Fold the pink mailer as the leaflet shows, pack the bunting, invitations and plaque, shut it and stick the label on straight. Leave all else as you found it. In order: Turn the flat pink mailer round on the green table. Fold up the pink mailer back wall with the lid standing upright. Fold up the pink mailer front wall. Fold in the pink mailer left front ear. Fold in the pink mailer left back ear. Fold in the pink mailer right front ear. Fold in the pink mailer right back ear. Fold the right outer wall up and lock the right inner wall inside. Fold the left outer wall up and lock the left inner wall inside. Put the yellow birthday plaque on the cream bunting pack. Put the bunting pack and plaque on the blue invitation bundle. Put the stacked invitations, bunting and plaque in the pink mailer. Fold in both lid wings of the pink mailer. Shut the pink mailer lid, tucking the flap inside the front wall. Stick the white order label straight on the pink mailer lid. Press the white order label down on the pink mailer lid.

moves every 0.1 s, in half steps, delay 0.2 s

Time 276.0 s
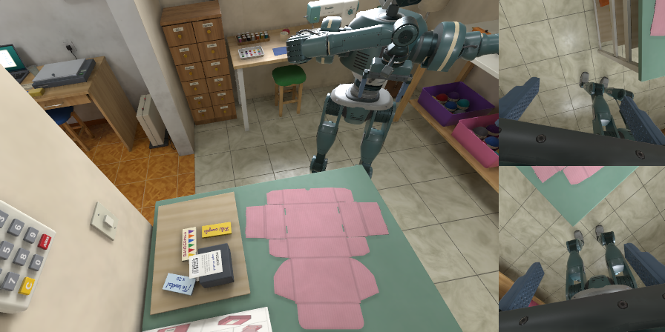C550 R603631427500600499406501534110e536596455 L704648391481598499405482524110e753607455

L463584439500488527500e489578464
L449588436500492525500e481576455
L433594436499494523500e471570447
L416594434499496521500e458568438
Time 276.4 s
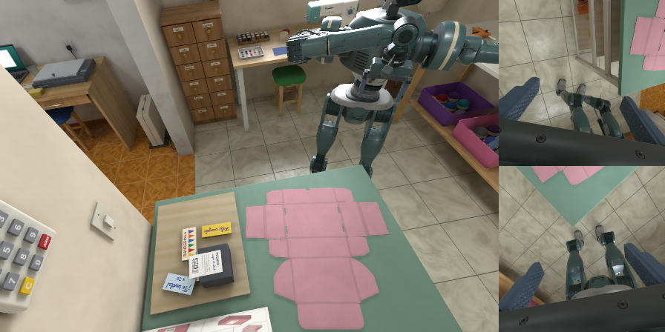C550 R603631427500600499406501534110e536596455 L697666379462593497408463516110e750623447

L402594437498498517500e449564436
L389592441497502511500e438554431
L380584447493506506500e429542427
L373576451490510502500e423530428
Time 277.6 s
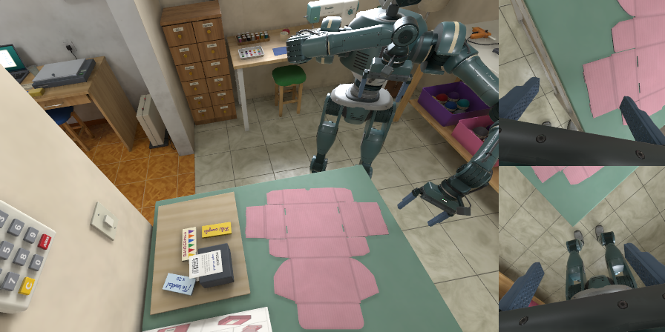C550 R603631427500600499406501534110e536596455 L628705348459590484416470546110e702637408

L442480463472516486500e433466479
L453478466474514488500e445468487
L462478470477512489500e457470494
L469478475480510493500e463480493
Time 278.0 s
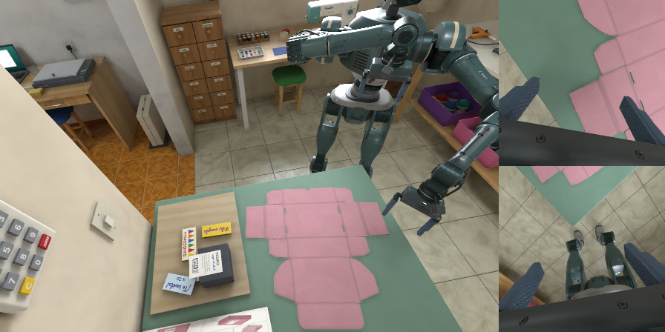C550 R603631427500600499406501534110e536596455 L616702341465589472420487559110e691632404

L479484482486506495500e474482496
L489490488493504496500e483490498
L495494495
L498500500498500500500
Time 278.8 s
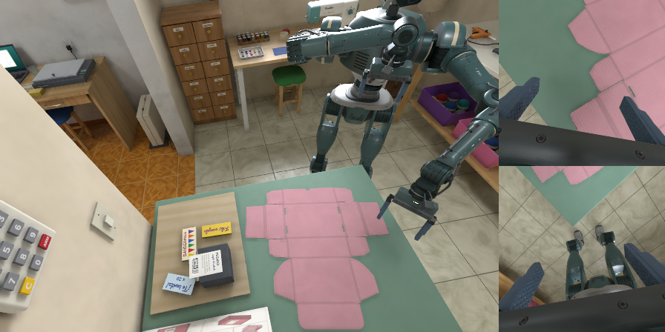C550 R603631427500600499406501534110e536596455 L610698336468586462424500565110e682626403

R471560458486498501460e473504515 L500524500502500500460
R457578443482498502500 L498532500500500500460
R456582439480498501500 L500536500500500500460
R459582440480498501500 L500534498500500500460
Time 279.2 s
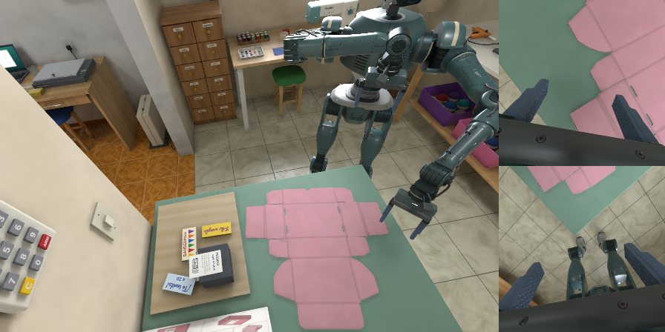C550 R598641420499600491406502533110e532598457 L610702336468587462424500565079e681629403

R459582440480498501460 L500534498500500500460
R459580440480498501460 L500532500500500500460
R459580440480498501460 L500534500500500500460
R459580440480498501460 L500532498500500500460
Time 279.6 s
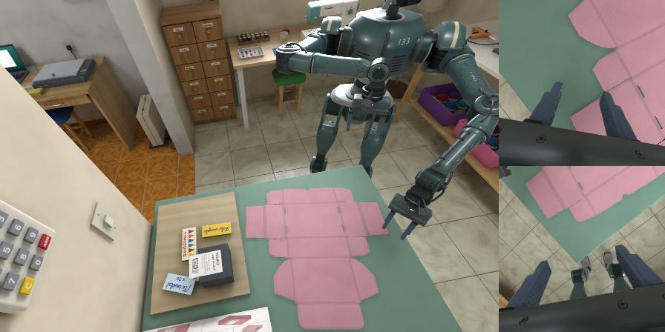C550 R590657408499598479405506532084e527605458 L610709336468587462424500565047e680632404

R459580440480498501460 L500534500500500500466
R459580440480498503460 L500534500
R461580440480498503460 L500534500
R459580440480498501460 L500534500
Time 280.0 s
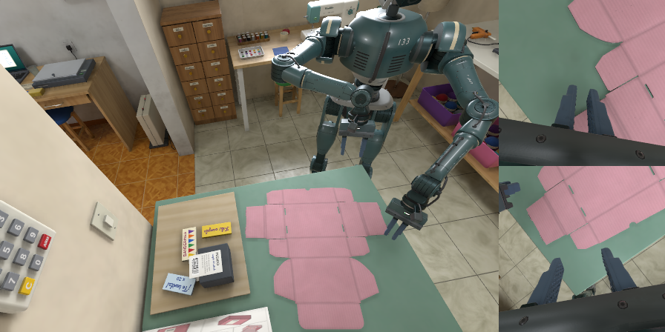C550 R581674396498594465405509529048e523615460 L610716336468587462424500565011e677637405

R459580440480498501465 L500534500
R458580438480498501500 L500528500
R460580438480498501500 L498518500
R461578440480498501500 L500512498
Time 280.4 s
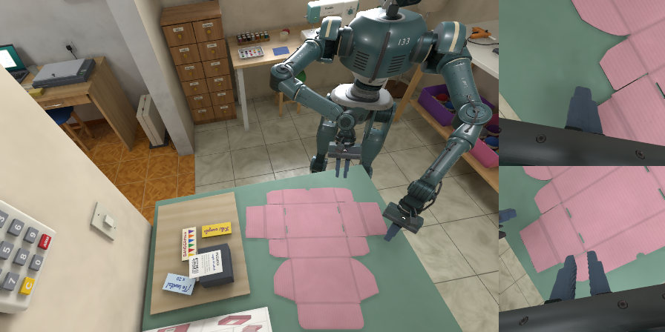C550 R571693382497587451404511525008e522628461 L610723336468587462424500565000e674642407

R463580443482498500500 L500510498
R470588454485498499500 L500510500
R480594468490500500500 L500508500
R490584484494500499500 L500508500
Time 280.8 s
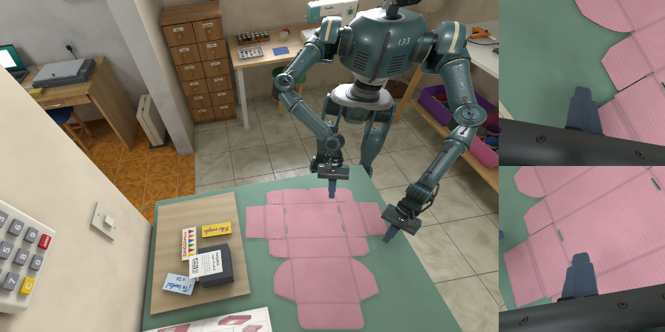C550 R563710371498581441403513522000e525639461 L610726336468587462424500565000e672644407

R498564492 L500508500
R500544498 L500508500
R502532500 L500508500
R500518500
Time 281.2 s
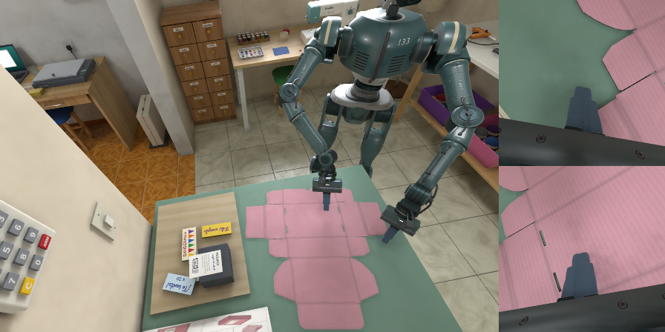C550 R562724369498579439403514521000e529646461 L610727336468587462424500565000e672645408

hold
L500500500
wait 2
R500502498 L500508500
R500506498 L500516500
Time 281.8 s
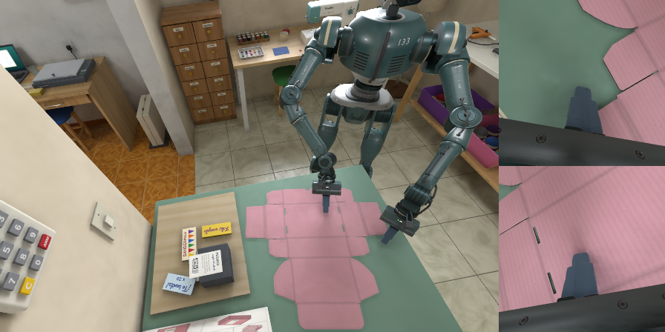C550 R562727369498579439403514521000e531649461 L610728336468587462424500565000e671646408

R500510500 L500522500
R500512500 L500520498
R500514500500500500500 L500516498
hold
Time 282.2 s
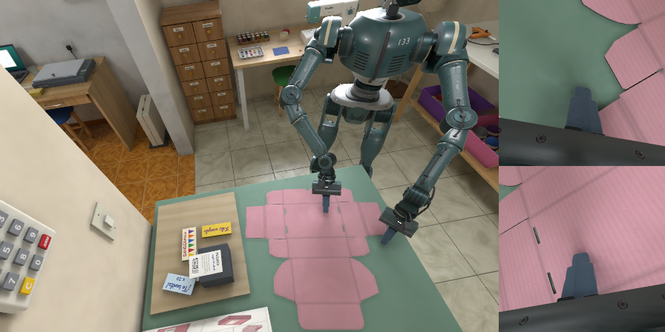C550 R562727369498579438403514521000e531649460 L610731336468587462424500565000e669649409

hold
L513510521500498500500e540482486
L527510545500496500500e571464479
R500512500 L539512567502496500500
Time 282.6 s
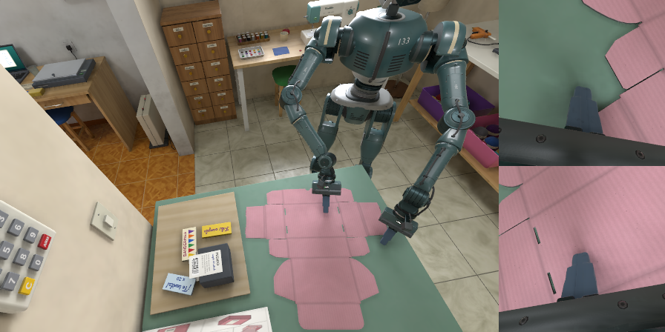C550 R562728369498578438403514521000e531649461 L610731336468586462424500565000e668649410

L539512583503496497500
L535514594505494497500
L526514599
L519514602506496499500
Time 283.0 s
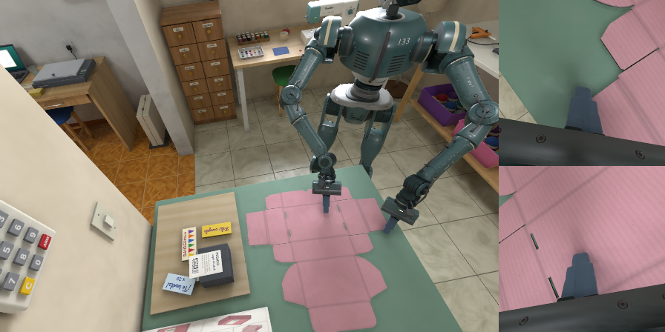C550 R562727368498578438403514521000e531649461 L617731351468586459421501562000e687640406

L510514607506496499500
L502514609506496499500
L492514609506496499500
L483516607506496499500e504520507
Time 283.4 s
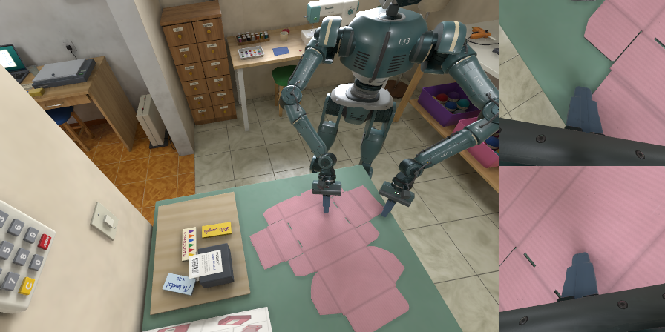C550 R562727368498578438403514521000e531649461 L620731370470586458419501559000e697642408

L475516607e491526506
L464516607506498501500e479528505
L456516607506498501500
L446516606506498501500
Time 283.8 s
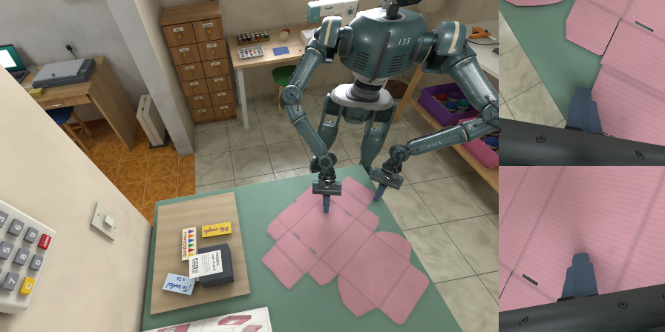C550 R562727368498578438403514521000e531649460 L618730385473585456417502556000e698644409

L438516602509498502500
L430516600e434538508
L420516596509500504500e422536511
L414516587509500504500e417536516
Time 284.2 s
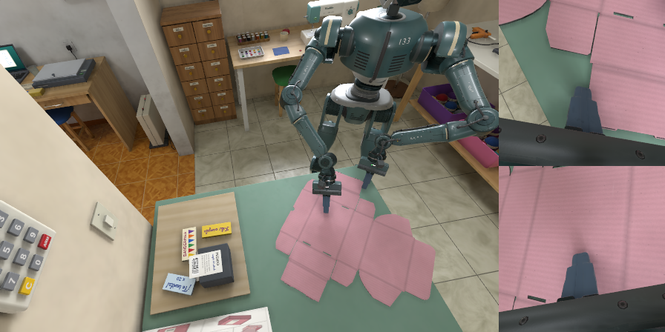C550 R562727368498578438403514521000e531649461 L608730403476585454414503551000e687652410

L406516580e413536523
R499508502502500500540 L420500559509502504500e430520517
R500496500502500500540 L444460542e463494501
R496482501502502500540 L502430500499502502500e512466481
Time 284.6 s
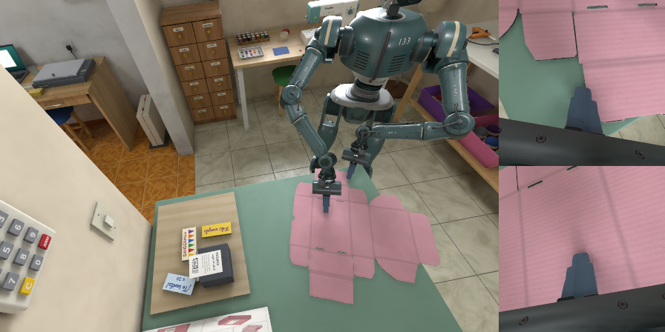C550 R562727369497578438403514521000e531649461 L594730416476586455414502550000e675656412

R498470500500500500540 L553438471488506501500e557458474
R503464503500500500540 L583466453482510500500e584464480
R499466513502500501540 L594486446479510499500e596470487
R501470531505496503540 L596492446477510497500e598472495
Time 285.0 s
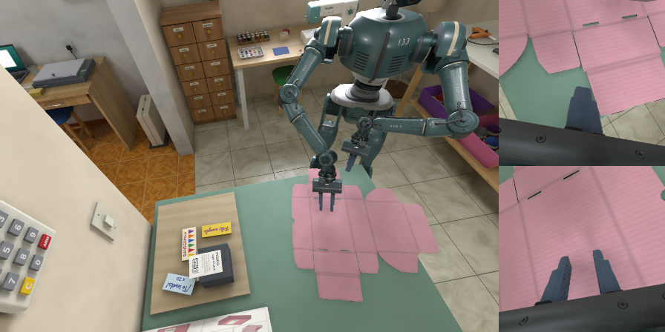C550 R562723369498579438403514521036e529647461 L597719415474584452415504553000e674652410

R503482563510492506540 L594496448477510497500e596474503
R506490591512492507540 L594498448477510497500e597474511
R507496603514490507533 L595502450477512499500e595476520
R507500605515490509500e461478532 L597504452475512498500e595478526
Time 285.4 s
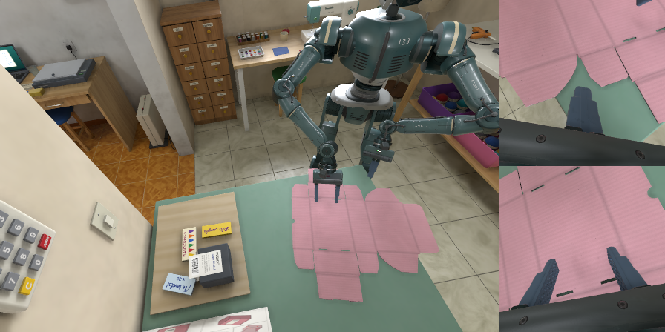C550 R563718378497581442402510519072e524642463 L617718403471575441420514558000e695646409

R505504606515490509500 L597506452475510498500e591480534
R507516597515490509500 L595508452475510498500e586484541
R504544569512494505500 L596512454475512498500e587494555
R503560538507496502500 L596516456475512498500
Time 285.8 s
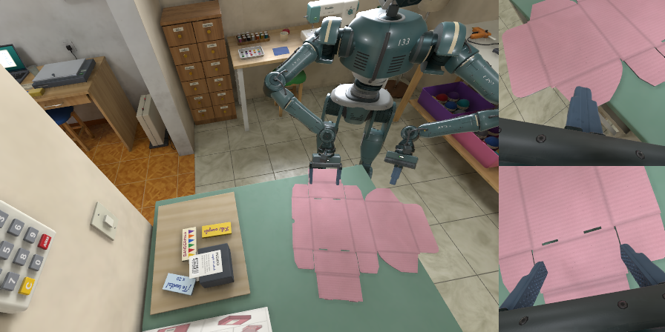C550 R564718402496587451401502512100e514638472 L640719392466563430425527561000e719640416

R502552516 L598518455475512498500
R501532504 L594520456475510500500
R500526500 L595522460475510500500
R500524500 L579520468477510499500
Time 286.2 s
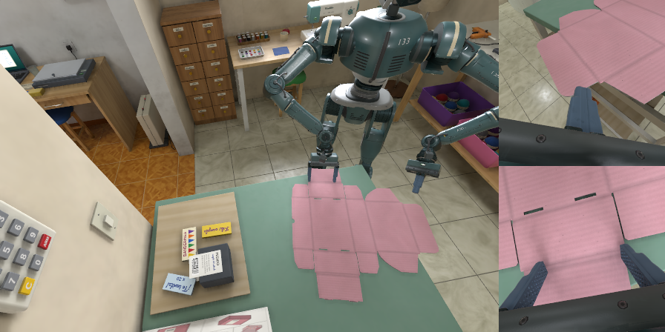C550 R565728407496588453400500510100e515643473 L660722382460550423431539561000e734639428

L543512481
hold
hold
hold
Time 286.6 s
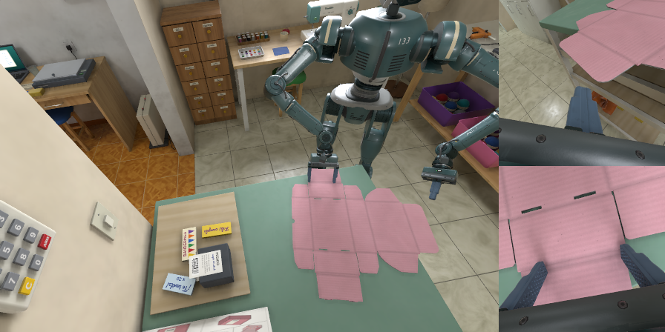C550 R565728407495588452401499510100e515644473 L671725379456543421434545560000e737640431

hold
hold
R500524500 L497502495
Le494498491
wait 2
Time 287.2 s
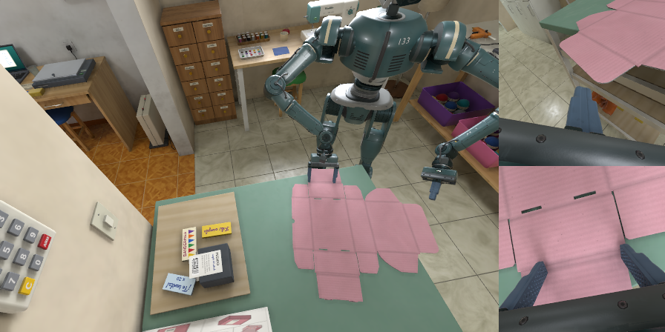C550 R565728407495588452401499510100e515644473 L671725378457543421434545560000e737640431

hold
L496530468
L489558439
L472564427
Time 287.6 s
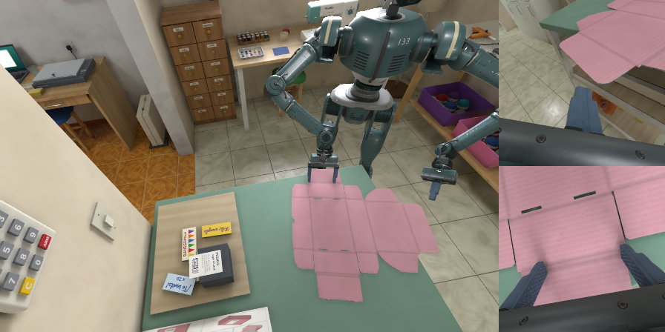C550 R565728407495588452401499510100e515644473 L671727376457543420434545560000e735641429

L455554435
L433538444e430538466
L423518455500502498500e437524468
L446466472500508498500e483484480
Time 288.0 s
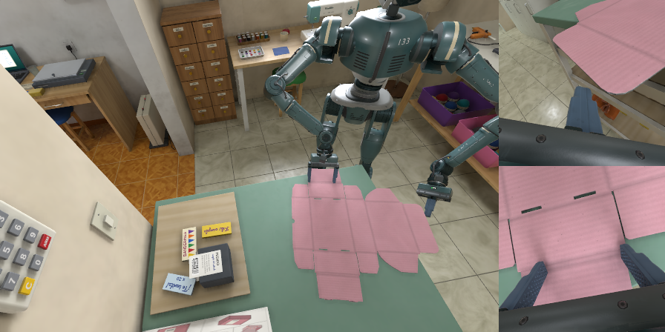C550 R565728407495588452401499510100e515644473 L664738364457542421434545560000e725648424

L477420491500512500500e534448498
L494396499500516500500e558428509
L490394502502516500500e555428513
L478398501502510500500e539434509
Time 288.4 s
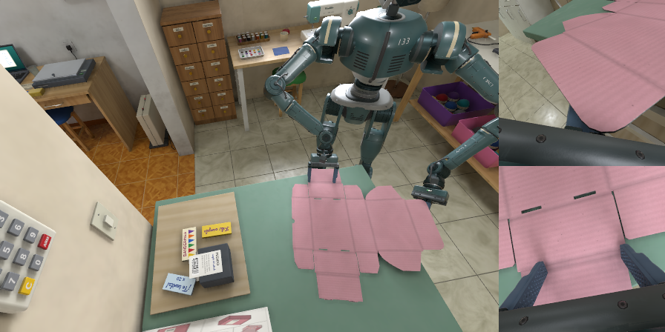C550 R565728407495588452401499510100e515644473 L655725360451542424439545565000e724643420

L464402503e521444501
L450408504501504498500e507450494
L441414504503508497500e497448488
L431422503505512497500e488458484
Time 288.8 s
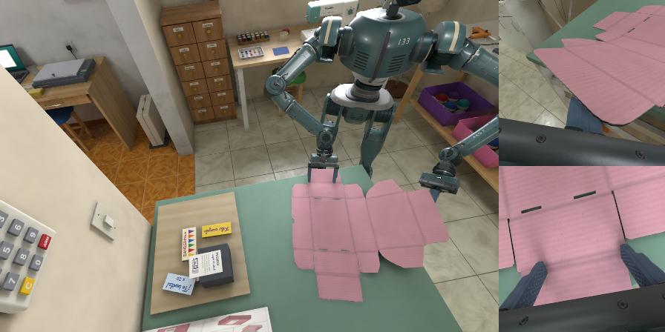C550 R565728407495588452401499510100e515644473 L648704360447543427443545568000e729630421

L420434503507516494500
L406456504507516494500
L397478507507516494500
L390500506507516494500e416480451
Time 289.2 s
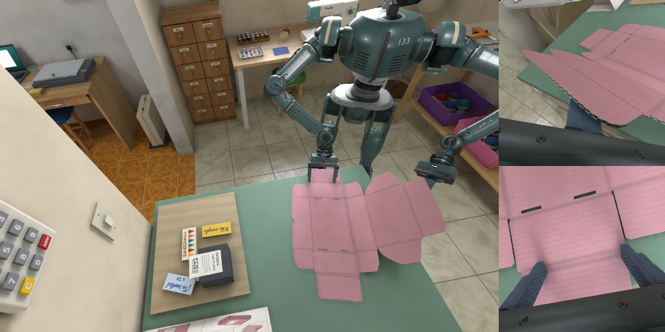C550 R565728407494588452401499510100e515644473 L632690362441547434451544575000e724622416

L394514503507516496500e409486456
L396534505507516496500
R500524502 L401560506509514494500
L406572502507516494500
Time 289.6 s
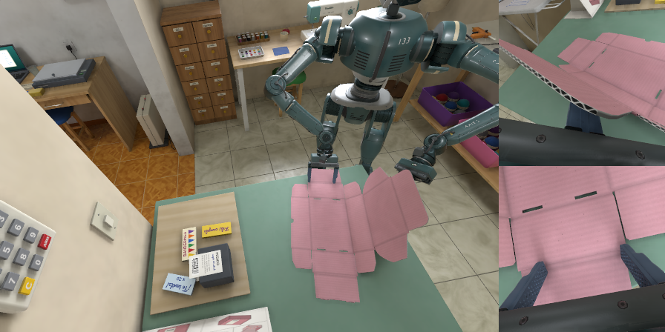C550 R565728407494587452401499511100e515644473 L610691364436552444462542582000e706619407

L418576503507516494500
L429578503507512496500
L435574502505508497500
L441564502e433544502
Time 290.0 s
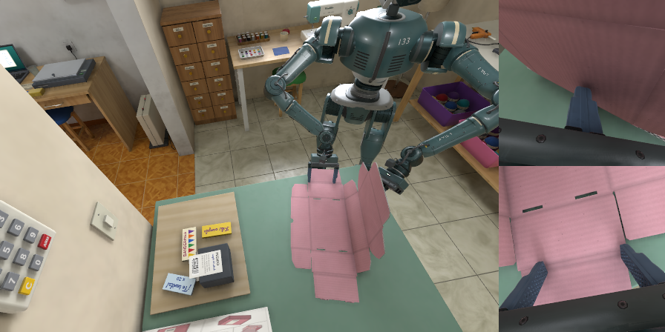C550 R565728407494588452401499511100e515644473 L595703365432556452471539587000e692625404

L445550503
L443544504
L451538502
L505514497
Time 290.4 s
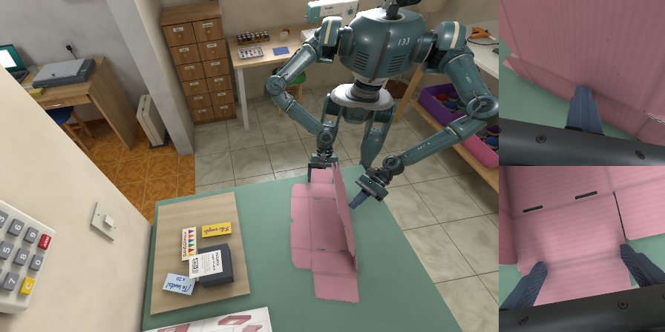C550 R565728407494587452401499511100e515644473 L580714366431557455474538589000e675636405

L566486490500494498500
L601484486500492500500e591472494
L606496488502492500500e596486503
L608492488508486500500e588478505
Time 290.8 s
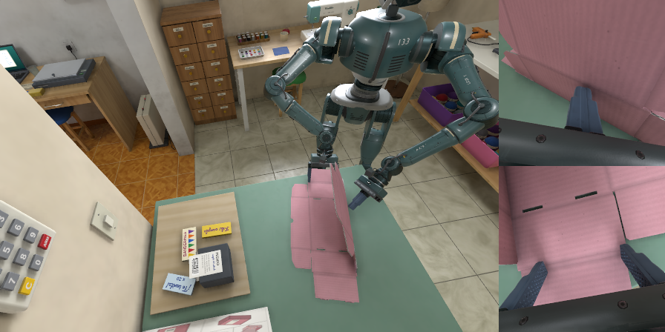C550 R565728407494588452401499511100e515644473 L589714365433557453471538588000e683635404

L600478490517478502500e580458507
L578466491524474505500e554442503
L554464495526472504500
L543462498528472504500
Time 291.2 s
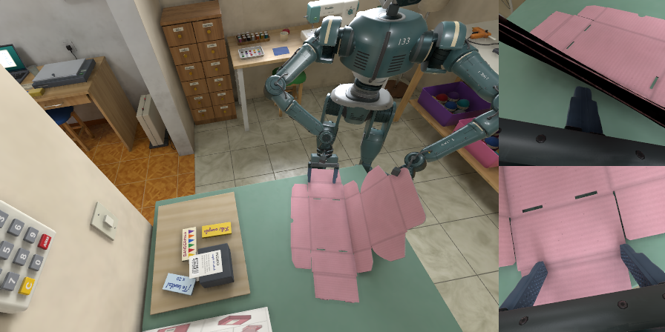C550 R565728407494588452401499511100e515644473 L608711364438561450461531587000e696631405

L541460498528474504500e527448508
L541460498528474504500e531458511
L541462498528476505500e539462515
L541458498528476505500e535458516
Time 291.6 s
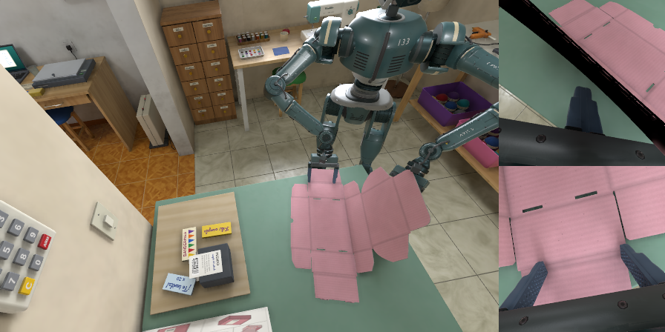C550 R565728407494588452401499511100e515644473 L617702364446568451444513582000e703618406

L541458500530476505500e535460518
L539456499530478505500e536464520
L535458502532480506540e534472521
L531458501532480506540e534480521
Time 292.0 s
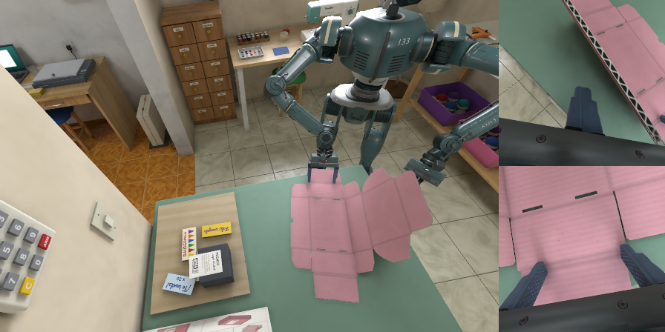C550 R565728407494588452401499511100e515644473 L627691364451577458429493570000e713608411

L527456502532480506540e531490519
L521454503534482506540e529502516
L517454504536484506539e524508513
L514456505534484504500
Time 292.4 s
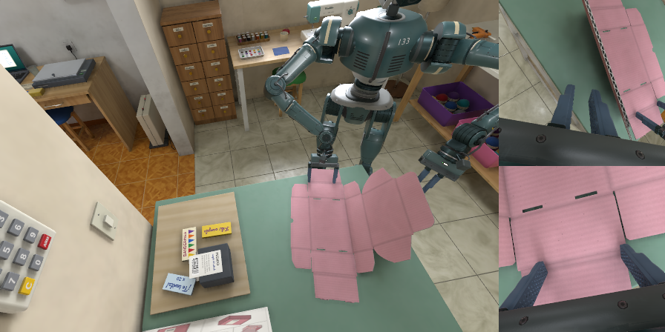C550 R565728407494588452401499511100e515644473 L633681364453583469420475555030e719606415

L512456505534484504500
L507456504534484504500
L505456505536484504500
L495460505534484504500
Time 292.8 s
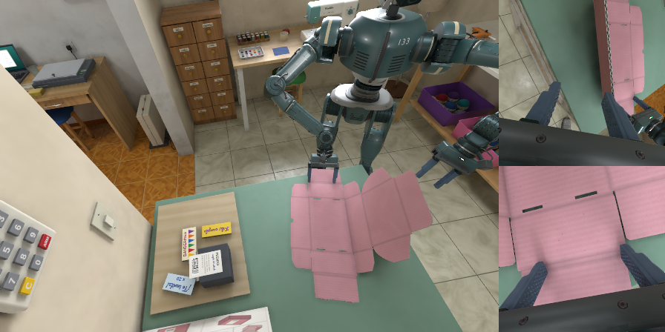C550 R565728407494588452401499511100e515644473 L636671365453587485416461538060e721606416

L483464504533482502500
L460474506533480502500
L444484505529482501500
L458494504518488500500
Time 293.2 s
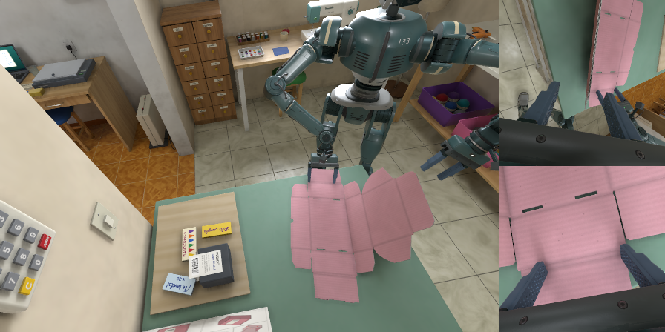C550 R565728407494588452401499511100e515644473 L632663367452588500413453516060e717604414

hold
hold
hold
hold
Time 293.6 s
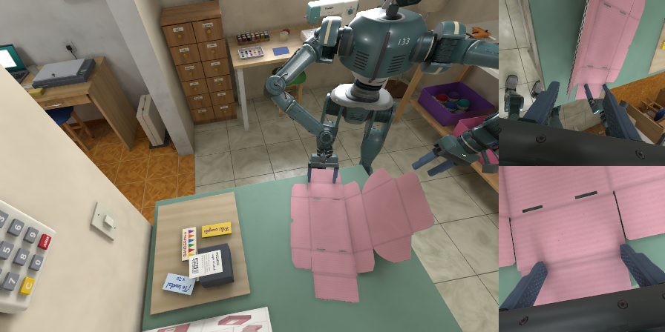C550 R565728407494588452401499511100e515644473 L627662368452588505413452507060e712603411

L497504497
hold
L497506497
hold
L499504496
hold
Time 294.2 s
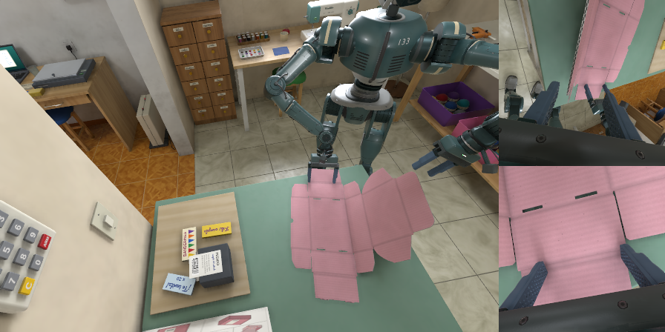C550 R565728407494588452401499511100e515644473 L627662368452588504413452507060e712603411

hold
L499536494501500506500e504512499
L494570493501502512470
L480588495502502510500
L465580498501502504460
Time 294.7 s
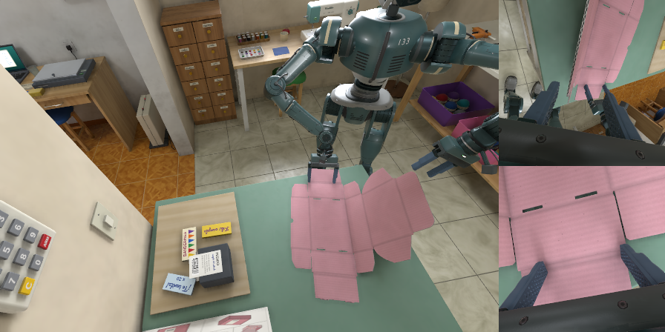C550 R565728407494588452401499511100e515644473 L627667367450586505414449507060e712607411

L455572501
L459564500e463524484
L469550499e470516489
L479534499
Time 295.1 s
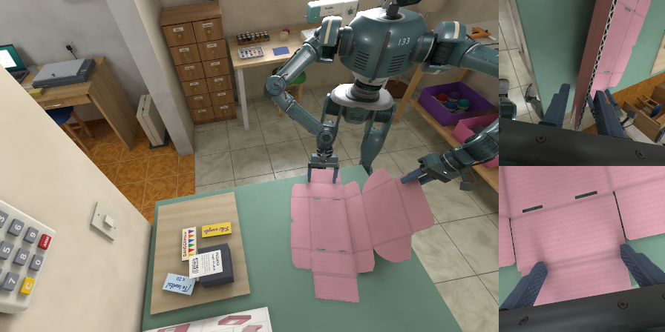C550 R565728407494588452401499511100e515644473 L621681368447585506416447508029e708613408

L489516498
hold
hold
L500502498500500500484
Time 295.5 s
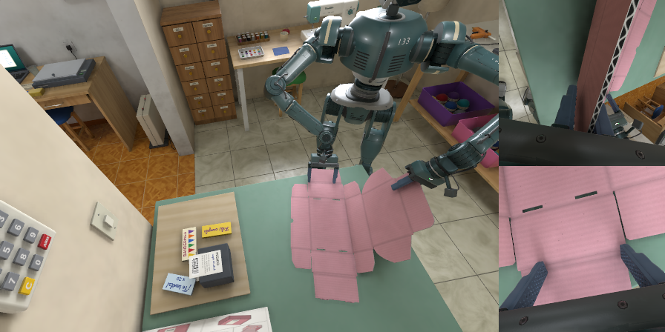C550 R565728407494588452401499511100e515644473 L617688368447585506416447508016e703615406

hold
hold
hold
R500518502
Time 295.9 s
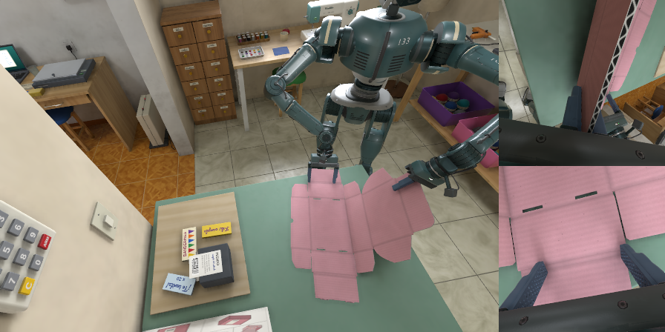C550 R565728407494588452401499511100e515644473 L617688368447585505416447508003e703615406

R500486502
R500452502 L497500495
R502442500502502500500 L492490492499508488500
R504458501502508500500 L485480487496518476500
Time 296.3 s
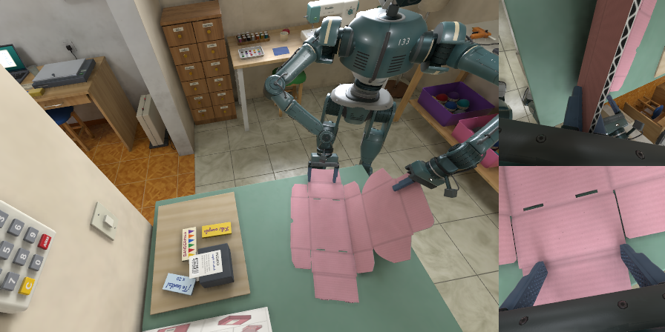C550 R565726407495588453401500511100e515643473 L617689368447585505416447508002e703615406

R506476499502510500500 L480476484495524470500
R503480497502510500500 L478478487493524471500
R506478499502510500500 L479482491493524471500
R508478500502510500500 L480484493491524471500
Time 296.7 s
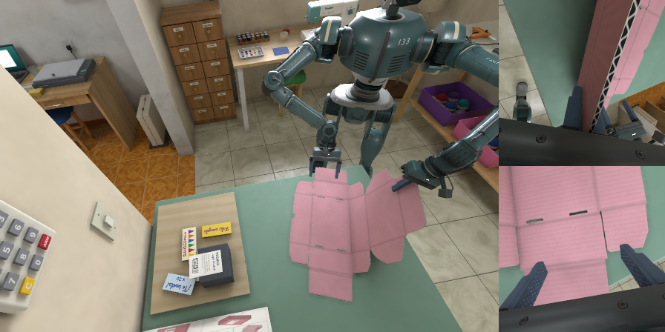C550 R566717407492589455401500517100e514638472 L613684365464593509410463523002e690611404

R508480500502510500500 L480486493489524474500
R508480498502510500500 L478488495489526474500e429484505
R511480495504508499500 L481492496488528476500e434486506
R517480496506506499500 L483494498489532480500e446492507
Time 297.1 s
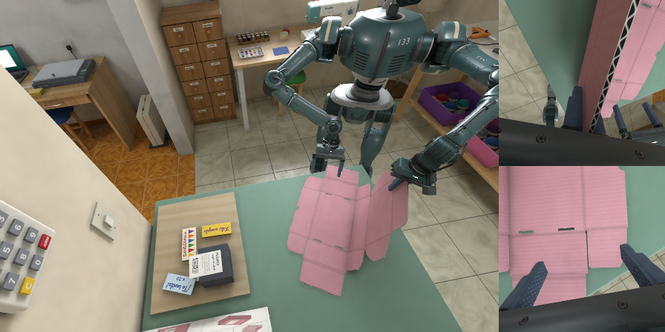C550 R567712407489589457403500524100e515636470 L608681363484598508410483541002e675608404

R519480495506506499500 L489498497490532484500e461494508
R521482495506506499500 L493500496490534486500
R524482496506504499500 L499500494491536490500
R524482496508504498500 L502500491495536495500
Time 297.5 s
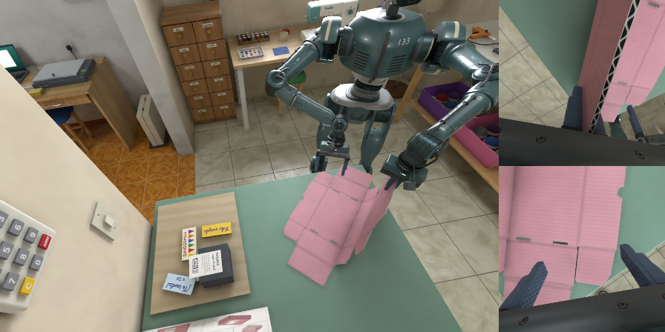C550 R571708406489591460404500528100e517635467 L606680363496600503419495559002e667606405

R524482496508506498500 L503502487498538499500
R524484496508506498500 L501502487500538498500
R524488496508506498500 L499502488500538498500
R522490497510506498500 L498502490500538498500
